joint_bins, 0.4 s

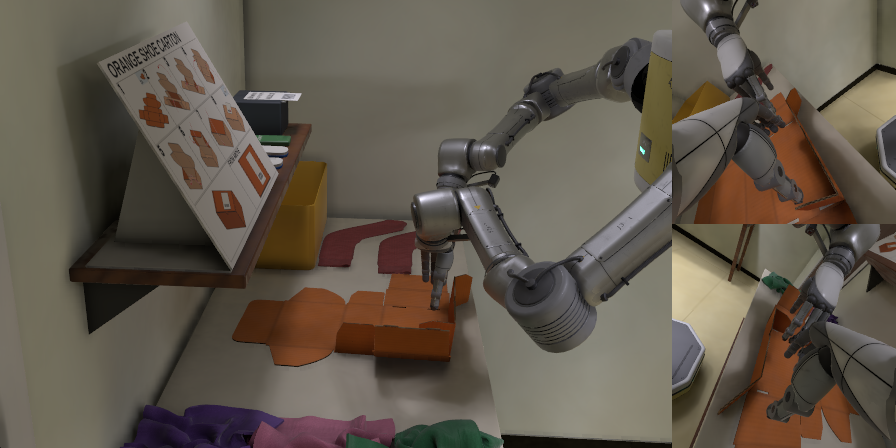R joints 16 73 -47 130 67 -41 -17, 441 -265 121, 2 2 -100, 36 93 3, 54, tips 11 2 134, 17 98 135, 7 47 80, -11 43 71. L joints 45 20 -64 106 60 -65 -17, 473 -117 117, 0 0 -100, 13 99 0, 99, tips 9 6 134, 24 -108 135, 6 -109 135, -11 -110 131. Torso joints 851. Base. Camera 673 1338 803, 0 -94 -35, -100 -1 1

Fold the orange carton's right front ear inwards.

76 121 160 141 57 137 201 76 130 138 119 128 120 120 128 128 128 128 128 128 114 118 114 95 119 152 106 245 128 128 128 128 128 128 128 128 128 128 128 128 128 128 128 128
